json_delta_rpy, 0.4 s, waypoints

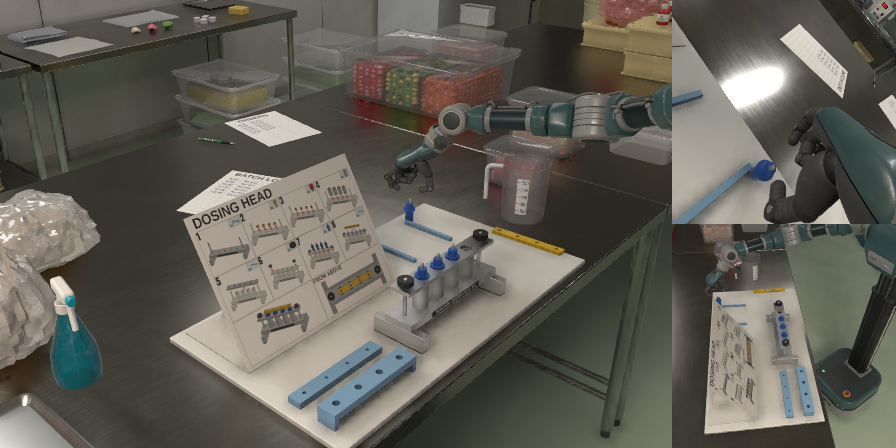R 637 -516 91, -1 2 -100, 100 -7 -1, 29, tips 16 17 107, 16 77 107, 6 44 74, -10 40 66, -21 39 60. Base. Camera 412 1161 861, 21 -87 -45, -97 -23 -1

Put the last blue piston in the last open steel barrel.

{"arm": {"position": {"x": 1.4, "y": -3.9, "z": -7.6}, "rotation": {"roll": -0.7, "pitch": -0.3, "yaw": 0.1}, "thumb": {"thumb_x": 0.3, "thumb_y": 0.0, "thumb_z": 0.7}, "index": {"index_x": -0.3, "index_y": 0.0, "index_z": -0.1}, "middle": {"middle_x": 0.5, "middle_y": 0.2, "middle_z": 0.3}, "ring": {"ring_x": 0.0, "ring_y": 0.0, "ring_z": -0.5}, "little": {"little_x": 0.2, "little_y": -0.1, "little_z": 0.1}}, "base": {"forward": 0.0, "left": 0.1, "turn_left": 0.0}}
